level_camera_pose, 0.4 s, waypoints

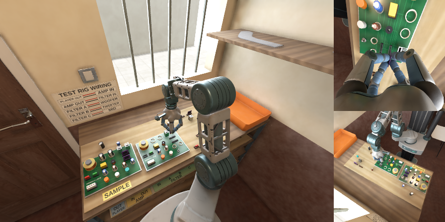R 31 607 538, 5 99 -9, 8 9 99, 6, tips 0 -12 156, 18 0 157, 0 13 157, -17 0 157. Base. Camera 714, 0 65 76, 100 0 0
R508652385505599491508509599006t500500500i500500500m500500500r500500500 B500500500

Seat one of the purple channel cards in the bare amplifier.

R508652384504600493508506599000t500513492i475500485m500475484r524500485
